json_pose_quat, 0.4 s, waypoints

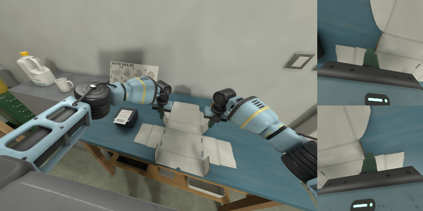R 593 -200 67, 0 0 -100, -7 -100 0, 0. L 604 89 67, 0 -1 -100, -6 -100 1, 0. Base. Camera 148 17 564, 74 15 -66, 20 -98 0
{"right": {"position": [0.593, -0.200, 0.067], "rotation": [0.002, 0.999, -0.036, -0.002], "gripper": 0.000}, "left": {"position": [0.604, 0.089, 0.067], "rotation": [0.004, 0.999, -0.032, -0.002], "gripper": 0.000}, "base": [0.000, 0.000, 0.000]}

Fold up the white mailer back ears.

{"right": {"position": [0.597, -0.155, 0.060], "rotation": [-0.070, 0.997, -0.035, 0.004]}, "left": {"position": [0.601, 0.044, 0.060], "rotation": [0.077, 0.997, -0.030, -0.006]}}
